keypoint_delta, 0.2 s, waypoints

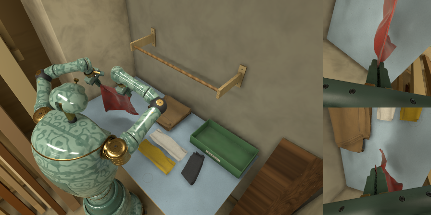R -228 812 944, 14 95 27, -45 30 -84, 2. L -448 813 1053, 14 95 28, -44 31 -84, 3. Base. Camera 1158, -2 70 71, 100 2 0

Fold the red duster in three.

R501500500502500504498502497 L501500500497502497501500505 B465512499
